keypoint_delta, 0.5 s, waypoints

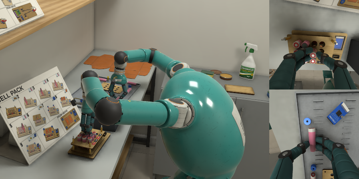R -54 820 1684, -5 100 -7, -95 -3 31, 14, tips 0 -20 145, 12 11 147, -12 11 147. L -158 772 1257, -1 100 -7, 28 7 96, 9, tips 0 13 145, 12 -11 146, -12 -13 147. Base. Camera 858, 2 41 91, 100 -6 0

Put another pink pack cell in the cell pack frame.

R522479542430456397456455392t500511497i500492497m500492497 L500500500498499492502501508t500494498i500503499m500508497 B500500500
